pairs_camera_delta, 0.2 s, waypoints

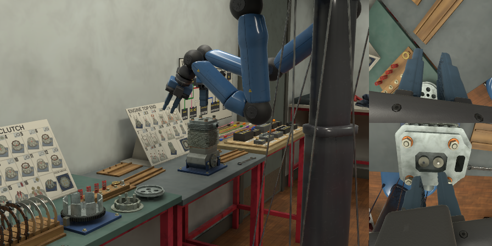R 88 -90 2118, 0 99 16, 31 -15 94, 21. L -62 -60 1851, -43 79 44, 90 40 16, 22. Base. Camera 1349, 0 -99 -17

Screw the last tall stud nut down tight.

R: position x=+7 y=-1 z=+2 rotation rx=+0.0 ry=-22.7 rz=-3.8 | L: position x=+0 y=+0 z=+0 | base forward=+0 left=+0 turn_left=+0.0
